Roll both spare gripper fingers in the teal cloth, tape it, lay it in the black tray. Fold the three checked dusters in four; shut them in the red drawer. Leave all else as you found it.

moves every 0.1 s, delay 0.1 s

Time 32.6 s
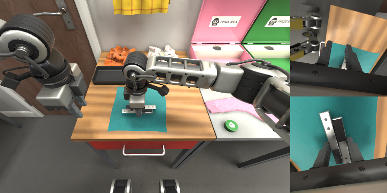C552 R493609319500600500500500400037e563554303 L451581302500600500500500600030e384513278 E500552

R500502500
R500502500
R500502499
R500502500
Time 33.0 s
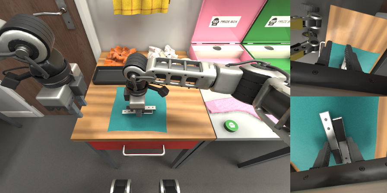C552 R493610319500600500500500400037e563554303 L451581302500600500500500600030e384513278 E500552

R500502500
R500502500
R500502500
hold
hold
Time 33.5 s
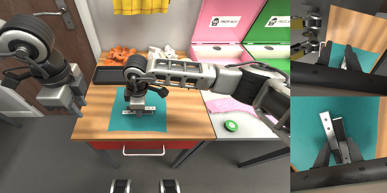C552 R493611319500600500500500400037e563555303 L451581302500600500500500600030e384513278 E500552

R500500500
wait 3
R500500500500500500511
hold
hold
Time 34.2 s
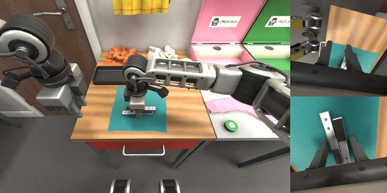C552 R493611319500600500500500400048e563555303 L451581302500600499500501600030e384513278 E500552

hold
R500488500
R500477500
R500482500
R500494500499500500500
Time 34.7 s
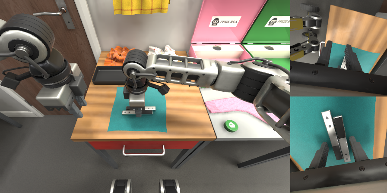C552 R493606319500600500500500400048e564552304 L451581302500600500500500600030e384513278 E500552

hold
hold
hold
Le498509500
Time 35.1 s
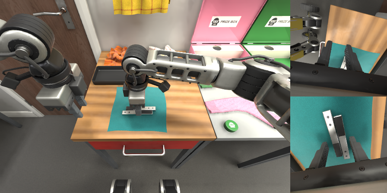C552 R493604319500600500500500400048e563552304 L451581302500600500500500600030e384513278 E500552

Le498517501
Le498520501
Le497520500
Le498520500
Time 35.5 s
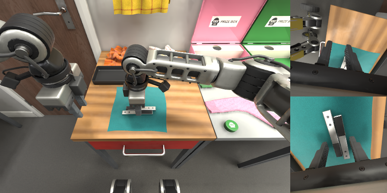C552 R493604319500600500500500400048e563552304 L451581302500600499500501600030e384519278 E500552

Le499522501
Re500498500 Le500522501
R501501499500500500480 L502502500500500500497e502519502
R506501494e506509496 L510509500e507515509
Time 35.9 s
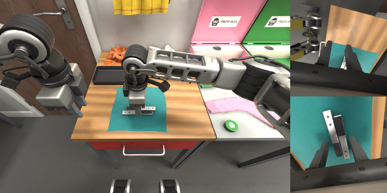C552 R493604319500600500500500400048e563552304 L451581302500600499500501600030e383528278 E500552

R511500489e510519491 L518516501e513513515
R514500487e511523488 L521519501e516515517
R514500487e511522488 L521520501
R514501487e510520488 L520520501e517518515
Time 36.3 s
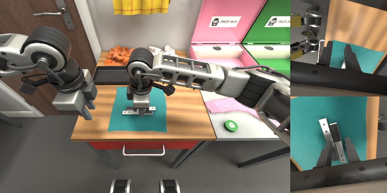C552 R497604315500600500500500400028e567558301 L458587302500600499500501600027e388535283 E500552

R513500487e509518488 L520519501e520536510
R513500487e509516488 L521518500501500500500e522549504
R513501487e509514488 L520519500e523545501
R513501488e509512489 L519519501e521533501
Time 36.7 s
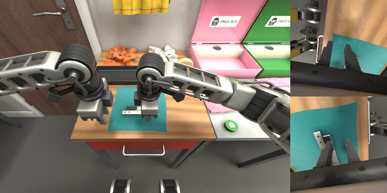C552 R503604309500600500500500400028e572566296 L467595302500600500500500600027e396549288 E500552

R511502490e508510490 L517518501e518524501
R508505492 L512516500
R506507494 L508514501
R504509496 L506513501
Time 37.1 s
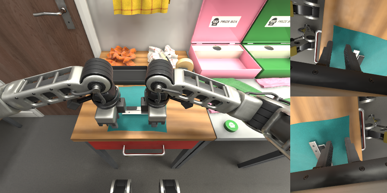C552 R507605305500600500500500400028e575570291 L474603302500600500500500600027e404560288 E500552

R503510497 L504513500
R503510497 L504513500
R502509498501500500500 L504511501
R501506499 L502506501
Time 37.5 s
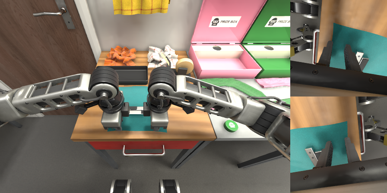C552 R509609303500600500500500400028e578572289 L476609303500600500500500600027e406563288 E500552

R500502499 L500502500
hold
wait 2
R500501500 L500501500
R500502500 L500502500
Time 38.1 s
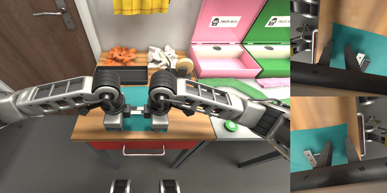C552 R509611303500600500500500400028e578572289 L476611303500600500500500600027e406563288 E500552

L500503500
L500503500
R500503500
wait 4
R500503500500500500492 L500503500500499500492
hold
